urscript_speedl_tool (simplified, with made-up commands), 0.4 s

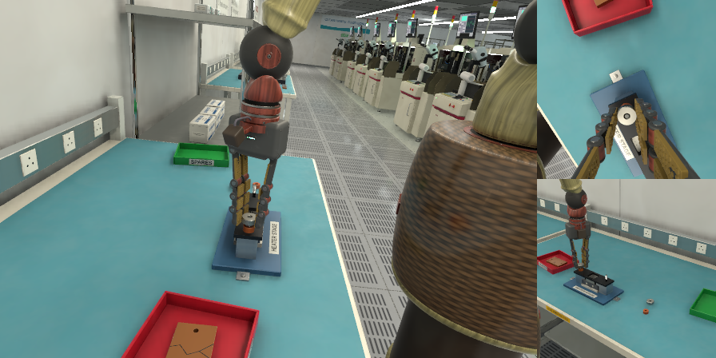R 0 306 564, 0 100 0, -91 0 41, 26. Camera 1257, 4 38 92, 99 -11 0

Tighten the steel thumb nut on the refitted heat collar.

speedl(in_tool([0.001, 0.001, 0.000, -0.01, -0.01, 1.73]), a=5)
rq_move(183)
